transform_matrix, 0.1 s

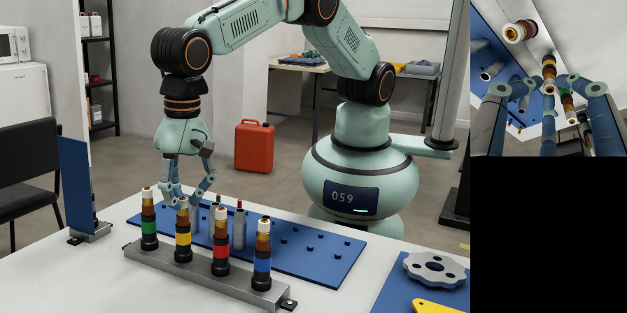R 591 -221 141, 0 0 -100, 38 -93 0, 22, tips 0 -18 147, 18 10 147, -16 10 147. Base. Camera 1252 136 469, -88 -35 -32, -37 93 2
matrix: 0.927 0.375 0.001 0.591 0.375 -0.927 -0.003 -0.221 0.000 0.003 -1.000 0.141; gripper: 0.022; thumb: 0.000 -0.018 0.147; index: 0.018 0.010 0.147; middle: -0.016 0.010 0.147
base: 0.000 0.000 0.000

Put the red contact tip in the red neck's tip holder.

gripper: 0.025; thumb: 0.000 -0.020 0.147; middle: -0.017 0.010 0.147
